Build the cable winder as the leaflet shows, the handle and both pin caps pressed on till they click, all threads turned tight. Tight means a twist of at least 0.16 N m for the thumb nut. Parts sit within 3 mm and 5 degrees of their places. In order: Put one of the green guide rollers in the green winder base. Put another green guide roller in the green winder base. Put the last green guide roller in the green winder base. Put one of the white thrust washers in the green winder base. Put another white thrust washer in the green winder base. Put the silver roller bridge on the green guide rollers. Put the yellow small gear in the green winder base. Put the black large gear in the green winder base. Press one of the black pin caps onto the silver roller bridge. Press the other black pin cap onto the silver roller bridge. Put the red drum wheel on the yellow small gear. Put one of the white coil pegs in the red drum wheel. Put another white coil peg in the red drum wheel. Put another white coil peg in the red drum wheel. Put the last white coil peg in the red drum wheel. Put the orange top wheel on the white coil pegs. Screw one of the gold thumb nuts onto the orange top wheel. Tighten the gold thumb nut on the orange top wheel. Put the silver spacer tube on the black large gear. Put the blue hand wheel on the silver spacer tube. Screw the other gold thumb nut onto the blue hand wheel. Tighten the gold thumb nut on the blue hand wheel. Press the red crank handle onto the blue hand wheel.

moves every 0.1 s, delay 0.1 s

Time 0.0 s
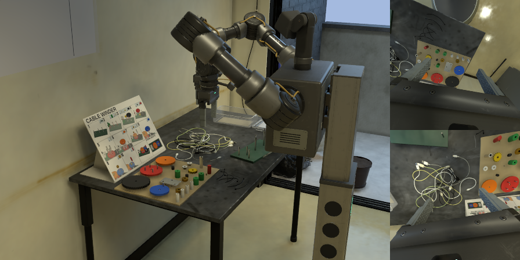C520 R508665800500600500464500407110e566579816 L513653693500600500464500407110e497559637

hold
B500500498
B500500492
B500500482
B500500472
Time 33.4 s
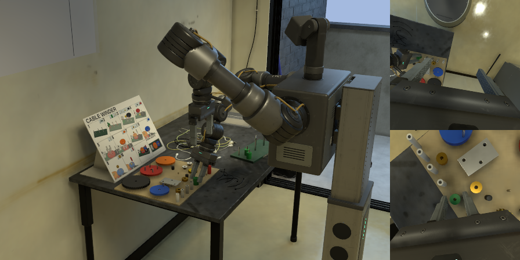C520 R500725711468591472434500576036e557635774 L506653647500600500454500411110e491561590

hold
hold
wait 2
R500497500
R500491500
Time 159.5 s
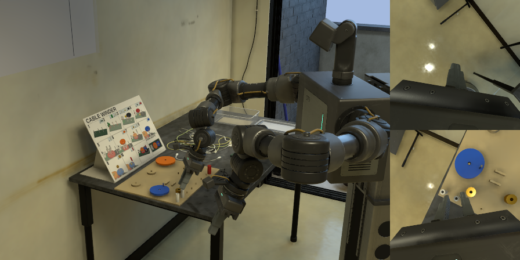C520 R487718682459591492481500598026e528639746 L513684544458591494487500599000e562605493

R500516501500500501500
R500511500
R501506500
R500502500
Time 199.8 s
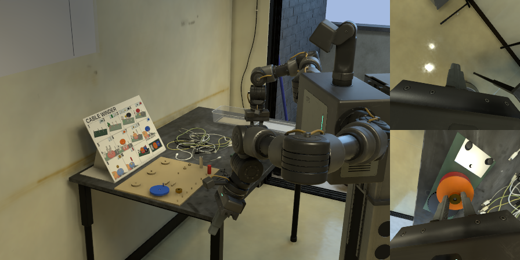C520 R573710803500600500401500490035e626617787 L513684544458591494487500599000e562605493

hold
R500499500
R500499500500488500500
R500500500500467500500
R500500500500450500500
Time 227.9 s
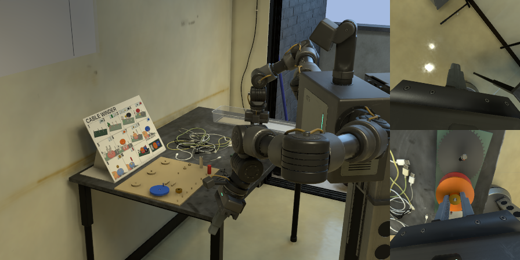C520 R573711803500600500594500465025e621606787 L513683544458591494487500599000e562605493

R500500500500560500500
R499500500500560500500e505508500
R499500500500561500500
R499500500500560500500
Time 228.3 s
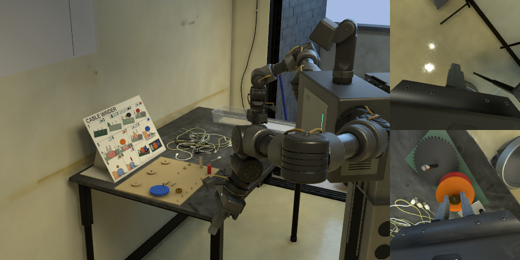C520 R573711803500600500540500408025e622609787 L513684544458591494487500599000e561605493

R499500500500560500500e504508500
R499500500500556500500
R499500500500538500500
R501500500
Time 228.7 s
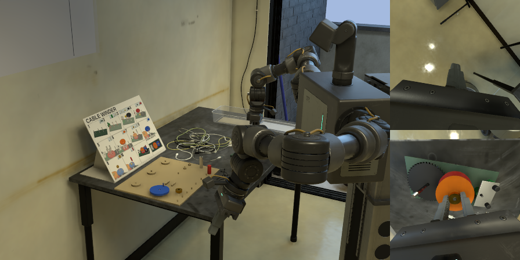C520 R573711803500600500466500406027e623612787 L513684544458591494487500599000e562605493

R501500500500505500500
hold
hold
R501500500500501500510
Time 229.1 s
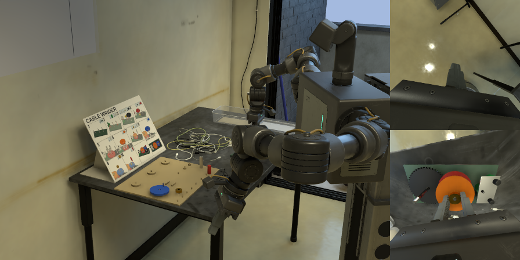C520 R573711803500600500459500409027e623612787 L513684544458591494487500599000e562605493

R501500500500500500508
hold
hold
R499495500
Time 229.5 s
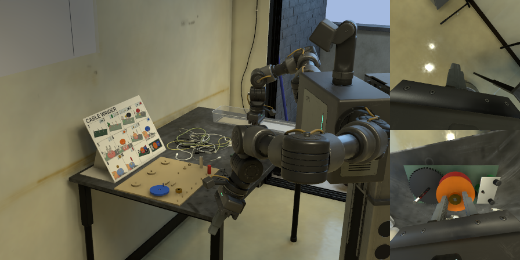C520 R573711803500600500459500409035e624612787 L513684544458591494487500599000e562605493

R499488500
R500486500500489500500
R501491499500470500500e503495499
R500497499500453500500e500496500
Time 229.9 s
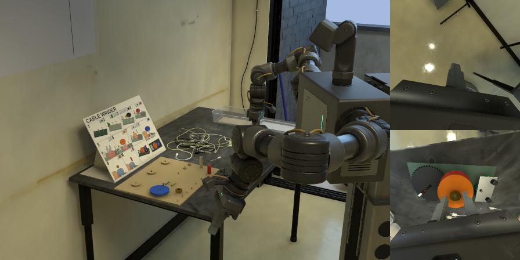C520 R573707803500600500474501403035e625610787 L513684544458591494487500599000e562605493

R499500500500446500500
R500501500500445500500
R500500500500444500500
R500499500500444500500e496495500
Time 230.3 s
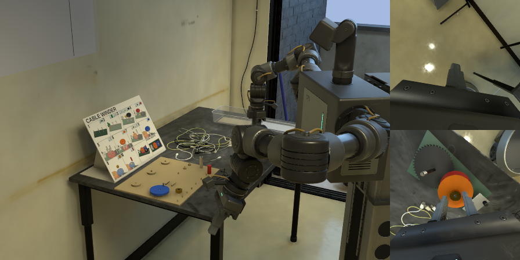C520 R573707803500600500537500407035e624608787 L513684544459591494487500599000e561605493

R500499500500444500500
R500500500500444500500
R500500500500445500500
R500497499500456500500
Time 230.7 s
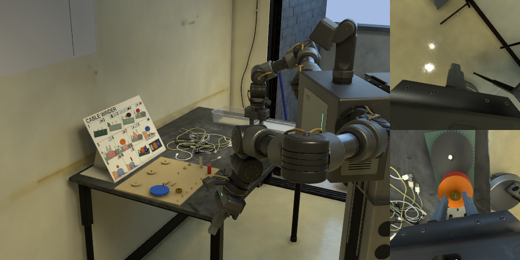C520 R573707803500600500591500457035e623606787 L513684544458591494487500599000e561605493

R499492499500475500500
R497489497502488501493e505497498
R491491495503490502500e504500499
R483495488504486502500
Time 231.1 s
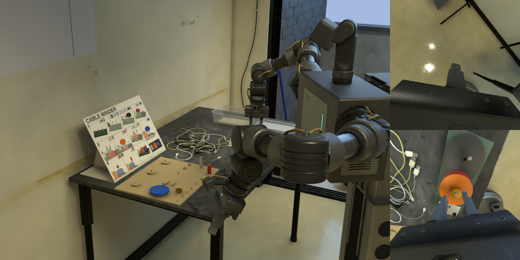C520 R572704802499600501600501490034e622603786 L513684544458591494487500599000e561605493

R472498481505483502500
R465501476506481503500
R463502474506481503500
R465502475506481503500
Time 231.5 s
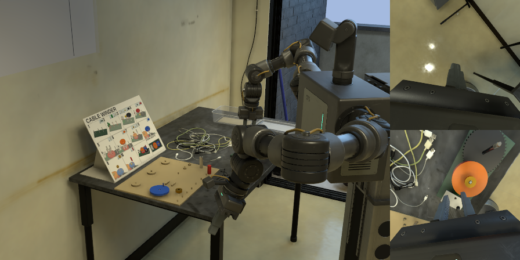C520 R561704795495600508599504514028e619604787 L513684544458591494487500599000e562605493

R467503477506481503500
R468503478506480503500
R468503478505480503500
R467502476505480503500
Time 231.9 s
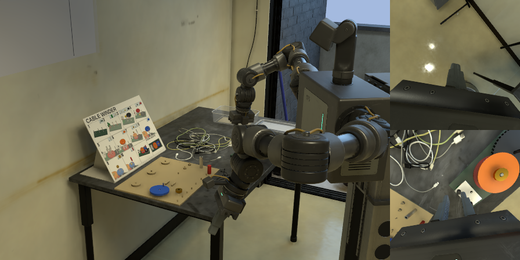C520 R548705786488598513592506540028e610608788 L513684544458591494487500599000e561605493

R463502474506481503500
R461503471506481503500
R459504471506481503500
R461503472506480503500
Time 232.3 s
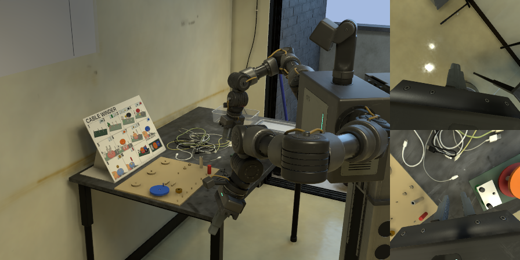C520 R534706775480597517578505562028e599613789 L513684544458591494487500599000e562605493

R464503474506480502500
R468502477506481503500
R471502479506481503500
R474501482505481504500
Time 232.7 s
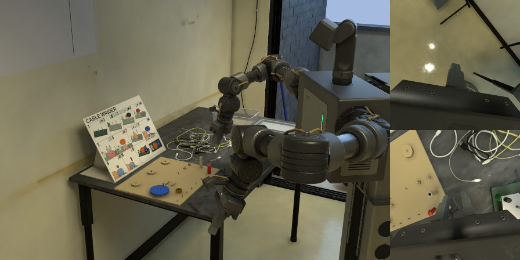C520 R521707765472594518559502581028e587621788 L513684544458591494487500599000e562605493

R478501484503480504500
R478502484502480504500
R476503481502480504500
R476505481501483504500
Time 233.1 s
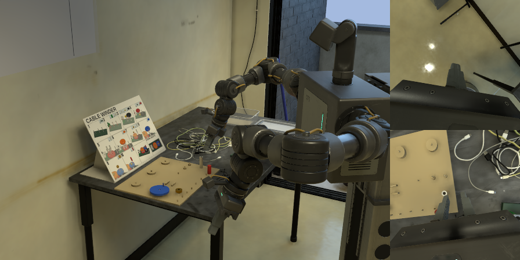C520 R510708758463592513532500595028e581625786 L513683544458591494487500599000e562605493

R482508486501488503500
R490509492500493502500
R497509497
R500507500500499501500
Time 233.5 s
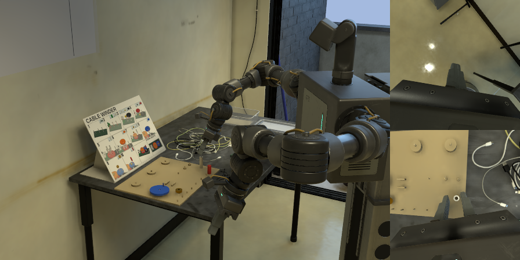C520 R505711754459591508521500598028e579627785 L513684544458591494487500599000e562605493

hold
hold
hold
hold
hold
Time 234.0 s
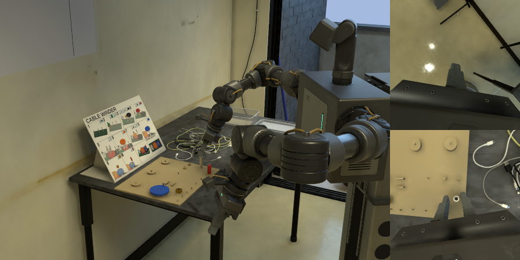C520 R505712754458590509520500598028e579627785 L513684544458591494487500599000e562605493

R501503500
R501507500
R501513500
R500516500
R501515500
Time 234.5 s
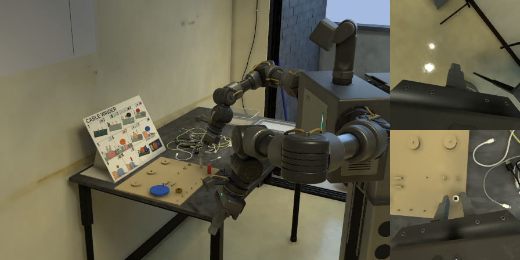C520 R506715754458590509520500598028e579628785 L513684544458591494487500599000e562605493

R501511500
R500506500
R500503500
hold
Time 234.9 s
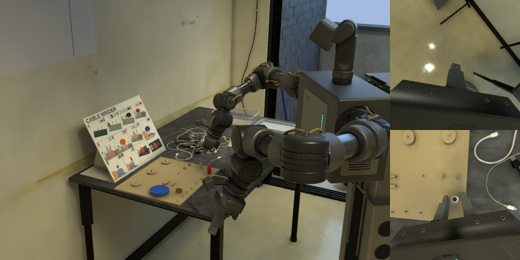C520 R506720754458590509520500598028e578630785 L513684544458591494487500599000e562605493

hold
R500500500499500500472
hold
R500500500500500500500
hold
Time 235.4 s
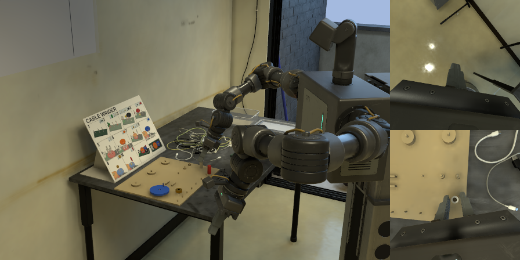C520 R506720754458591508521501598018e578630785 L513684544458591494487500599000e562605493

R500499500
R500494500
R501486501
R507477506500497500500
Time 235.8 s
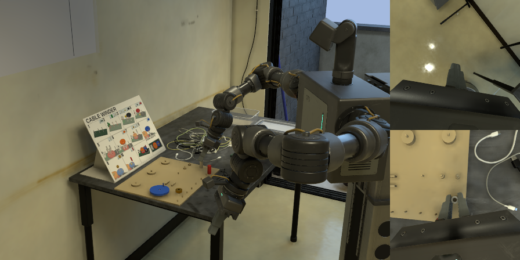C520 R506719754458591508520501598014e579629785 L513684544458591494487500599000e562605493

R515472514500494500500
R526473525500490500500
R535476533500487500500e552464509
R541481537500485500500e558464505
